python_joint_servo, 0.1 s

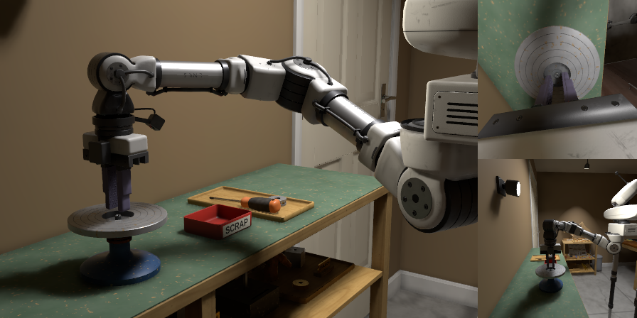R joints 24 113 -86 90 -67 93 155, 725 215 126, 0 0 -100, -100 -5 0, 20. Torso joints 572. Base. Camera -30 855 405, 60 -78 -21, -79 -61 -1
arm.servo_j([0.423, 1.969, -1.506, 1.573, -1.174, 1.628, 2.699])
arm.gripper.move(0.020)
torso.move(0.572)
base.move(0.000, 0.000, 0.000)

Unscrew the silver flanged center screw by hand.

arm.servo_j([0.425, 1.978, -1.525, 1.579, -1.166, 1.608, 2.822])
